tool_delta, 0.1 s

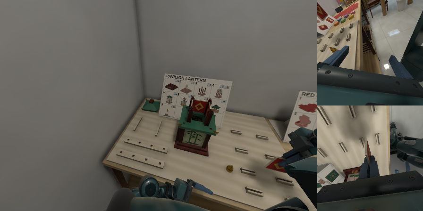R 425 394 191, -20 98 6, -28 0 -96, 3. L 154 531 93, 90 39 -21, -41 55 -73, 110. Base. Camera 590, 0 62 79, 100 0 0

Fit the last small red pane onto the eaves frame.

R455484476500500500497 L500500500
